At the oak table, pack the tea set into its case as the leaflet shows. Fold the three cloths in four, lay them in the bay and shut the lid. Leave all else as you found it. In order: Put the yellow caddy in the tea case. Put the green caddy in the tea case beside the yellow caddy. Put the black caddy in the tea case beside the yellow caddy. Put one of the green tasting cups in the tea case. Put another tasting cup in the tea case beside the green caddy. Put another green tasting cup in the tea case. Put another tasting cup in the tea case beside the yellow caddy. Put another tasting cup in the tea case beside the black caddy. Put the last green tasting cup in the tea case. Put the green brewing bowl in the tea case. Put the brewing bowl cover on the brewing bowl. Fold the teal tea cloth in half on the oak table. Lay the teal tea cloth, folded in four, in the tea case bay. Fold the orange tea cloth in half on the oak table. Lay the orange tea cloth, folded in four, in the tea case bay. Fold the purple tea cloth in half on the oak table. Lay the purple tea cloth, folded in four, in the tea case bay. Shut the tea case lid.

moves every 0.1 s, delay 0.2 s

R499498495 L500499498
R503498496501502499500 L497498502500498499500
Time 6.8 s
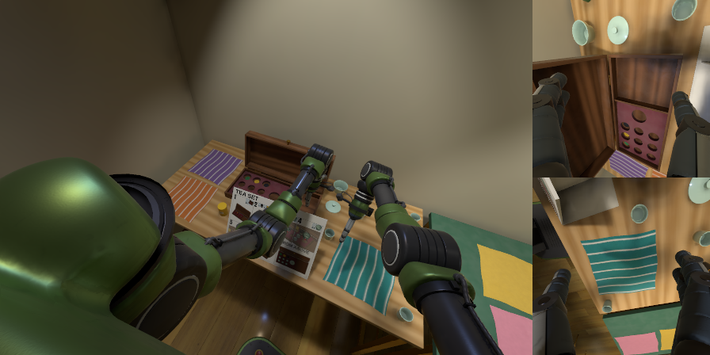C546 R585682358500600500557500582126t500425646i512574647m488574647e576599292 L558681402527588539450548428126t500575645i512426647m488426647e502634322 E535546

R509498497501505498500t500501500i500499500m500499500 L492497507500494498500
R518499498502510496500t500503501i500498501m500498501 L484495514499489497500
R525499498503514494500t500507503i500495502m500495502 L478494520498485496500
R530499497504517493500t500503501i500498501m500498501 L472494524498482495500
R532499496505519493500t500508503i500494502m500494502 L470494525498480495500
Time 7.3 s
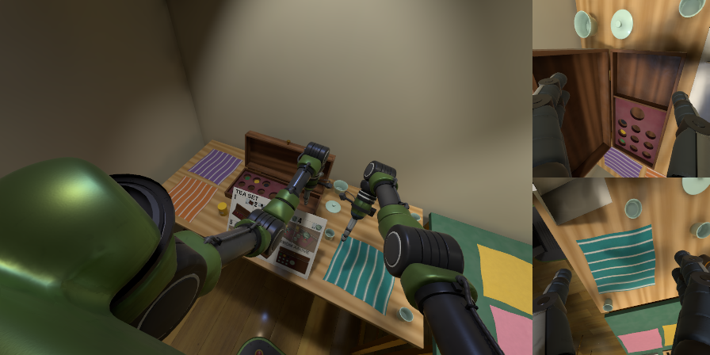C546 R589682359503600501563497578126t500427646i512573647m488573647e577599292 L554680406526587541457548424126t500575645i512426647m488426647e501634323 E535546

R532498495505519494500t500498499i500502499m500502499 L468493524498479495500
R532497494504519494500t500507502i500494502m500494502 L468492524497479495500
R531496494504519494500t500497497i500501498m500501498 L467492523497480495500
R531496493504519494500t500503501i500497501m500497501 L467493522497480495500
R529496491504519495500t500511502i500492502m500492502 L466494520497480495500
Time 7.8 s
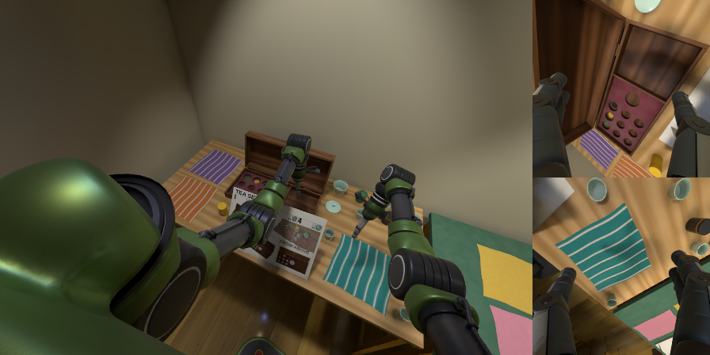C546 R603682358514599505581486556118t500433648i512568649m488568649e582612284 L540678417520587544487547413126t500575645i512426647m488426647e495632329 E535546

R529496489504520495500t500499499i500501499m500501499 L465493519497480495500
R528495488504520496500t500506501i500496501m500496501 L465492518496480495500
R528495487504520496500t500493496i500504497m500504497 L464492517496480495500
R526494486504520497500t500497498i500501498m500501498 L464492516496480494500
R525494485504520497500t500497498 L463492515496480494500
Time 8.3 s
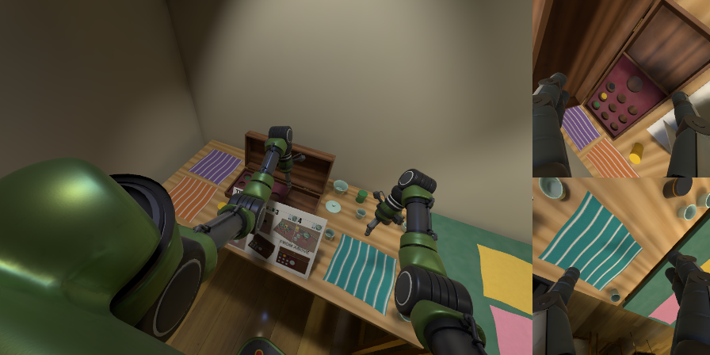C546 R617680355523597505593477529111t500437648i512565649m488565649e586619278 L525675427513589544518542411126t500575645i512426647m488426647e488629335 E535546

R524493483504520497500t500502500i500499500m500499500 L463492513496480494500
R523493481503520497500t500511502i500493502m500493502 L463492512495480495500
R522492481504520498500t500501499i500498499m500498499 L463492511495480495500
R521492480504520499500t500504501i500496501m500496501 L463492510495480495500
R519492479504519499500t500510501i500491501m500491501 L463492508495480494500
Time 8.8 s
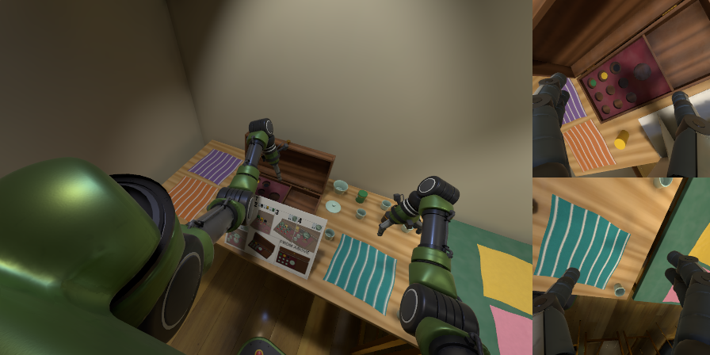C546 R628677349528596502596472498106t500439647i512563648m488563648e589626271 L509673433507591541548533419126t500575645i512426647m488426647e480626339 E535546

R518492478504519500500t500501500i500500499m500500499 L463493506495481494500t500499500i500501500m500501500
R517492477504520500500t500505500i500496500m500496500 L462496504495481495500t500497501i500502501m500502501
R516491477505520500500t500493498i500505498m500505498 L462501502494480496500t500492503i500506502m500506502
R514490476505520501500t500500499i500500499m500500499 L463507498494480496500t500498501i500502501m500502501
R513490475505520501500t500496498i500502499m500502499 L463513494494480497500t500489503i500509502m500509502
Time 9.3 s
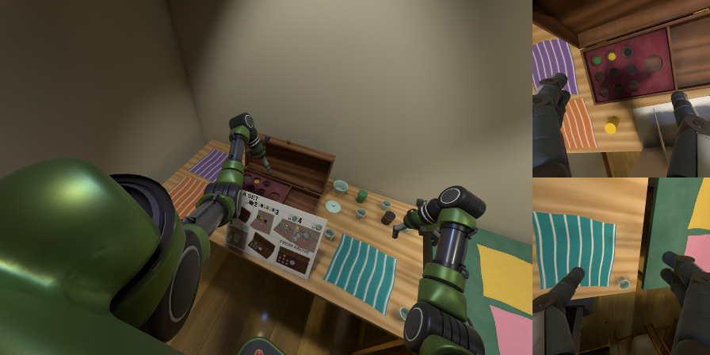C546 R636674340529596500590473467097t500444647i512558648m488558648e591632263 L492670437503594535572522435126t500573646i512427647m488427647e472624342 E535546

R511489475505520502500t500503500i500497500m500497500 L463517491495480498500t500500498i500501499m500501499
R509490474505519502500t500499500i500500499m500500499 L464519489495480498500t500500498i500501499m500501499
R508489474505519502500t500504500i500496500m500496500 L466519488495480498500t500502497i500500498m500500498
R507489473505519502500t500499500i500500499m500500499 L466520487494480498500t500498499i500502499m500502499
R506488473506520503500t500504500i500496501m500496501 L467520486494480498500t500496499i500503499m500503499
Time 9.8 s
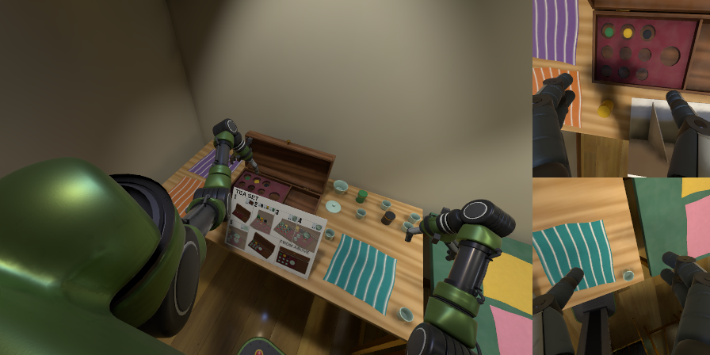C546 R641670330526596499577478440099t500442646i512558647m488558647e591639254 L475677434498596527590513459119t500568646i512432648m488432648e464627340 E535546

R504487473506519504500t500499499i500499500m500499500 L468519485494480498500t500495500i500504500m500504500
R503487473506519504500t500501500i500498501m500498501 L469519484494480498500t500495500i500504500m500504500
R501487472506519504500t500505500i500495500m500495500 L471518483494480497500t500495500i500505500m500505500
R499486472507519505500t500502500i500498500m500498500 L472518482494480497500t500495500
R498486472507518505500t500508500i500494500m500494500 L472518482494480497500t500495500i500504500m500504500
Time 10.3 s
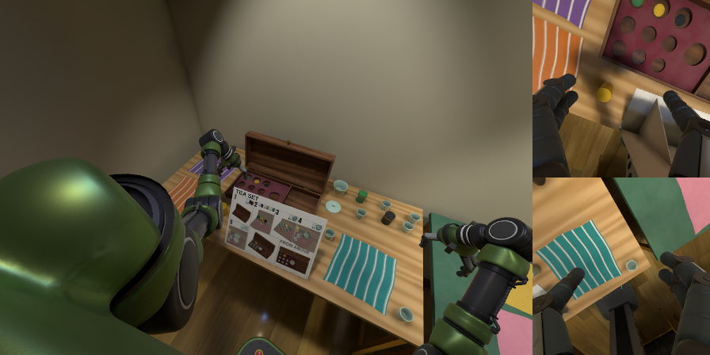C546 R643664319521598500556488418095t500444646i512555647m488555647e590644246 L461687428495599516599507487108t500562645i512437647m488437647e458631336 E535546

R496485473507518505500t500501500i500499500m500499500 L473517481494480497500t500495500i500505500m500505500
R495485473508518505500t500500499 L474517480494480496500t500495500i500505500m500505500
R493484473508518506500t500498500 L478515482494482496500t500495500i500505500m500505500
R492483473508517507500t500499500 L482513484495485497500t500496500i500505500m500505500
R492484475508516506500i500499500m500499500 L487509488496488498500i500501500m500501500
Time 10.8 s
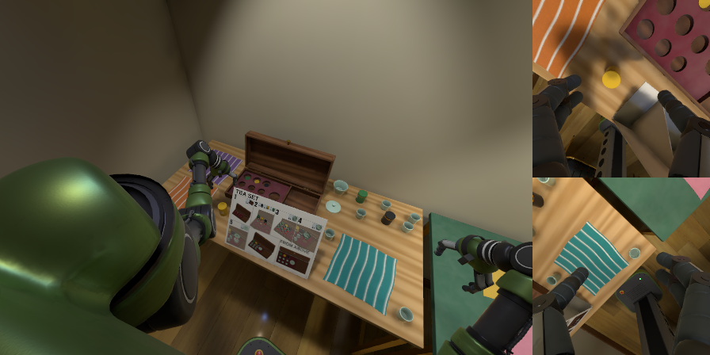C546 R642658307514599507531502405086t500448646i512551647m488551647e587649237 L449695420497600505598502518094t500555645i512444647m488444647e453636330 E535546

R493487479507513505500i500500499m500500499 L491506491498492498500t500491500i500507500m500507500
R494490484505510504500t500502500i500499500m500499500 L495503494499495499500t500499500i500501500m500501500
R496492488504507503500t500507500i500496500m500496500 L497501496t500493500i500506500m500506500
R498495492502504502500t500501500i500499500m500499500 Lt500504500i500499500m500499500
R499498495501502501500t500499500 Lt500503500
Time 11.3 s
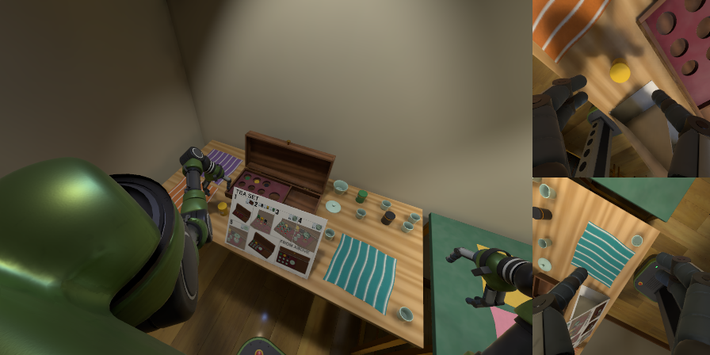C546 R638652299508599515510514401085t500448646i512551647m488551647e584653230 L444699417500600500595500532082t500549645i512450647m488450647e450638328 E535546

R500499498i500502500m500502500 Li500499500m500499500
hold
Ri500501500m500501500
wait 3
R501499497 L500498497
hold
hold
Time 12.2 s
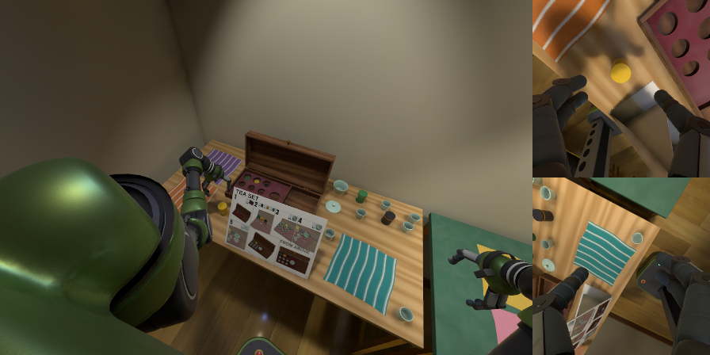C546 R638651298508598516507515401085t500449646i512550647m488550647e583653229 L444699416500600500595500532085t500551646i512450647m488450647e450638327 E535546

R500500497 L501498498
R500500498
hold
L500500499t500499500i500501500m500501500
L501507498t500495500i500504500m500503500
